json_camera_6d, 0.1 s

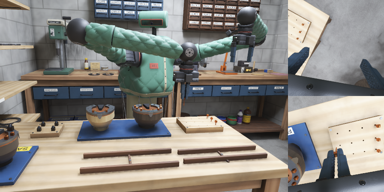R 193 3 983, -2 97 24, 99 -2 16, 8. L 496 -185 1048, -2 97 24, 90 -8 42, 110. Base. Camera 1198, 2 -97 -24
{"right": {"position": [0.193, 0.003, 0.983], "rotation": [-0.164, -0.245, 0.956, 0.986, -0.018, 0.164], "gripper": 0.008}, "left": {"position": [0.496, -0.185, 1.048], "rotation": [-0.431, -0.225, 0.874, 0.902, -0.083, 0.423], "gripper": 0.110}, "base": [0.000, 0.000, 0.000]}

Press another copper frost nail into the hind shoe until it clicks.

{"right": {"position": [0.144, -0.013, 0.961], "rotation": [-0.164, -0.246, 0.955, 0.986, -0.014, 0.166], "gripper": 0.000}, "left": {"position": [0.496, -0.185, 1.048], "rotation": [-0.431, -0.226, 0.874, 0.902, -0.084, 0.423], "gripper": 0.110}, "base": [0.000, 0.000, 0.000]}
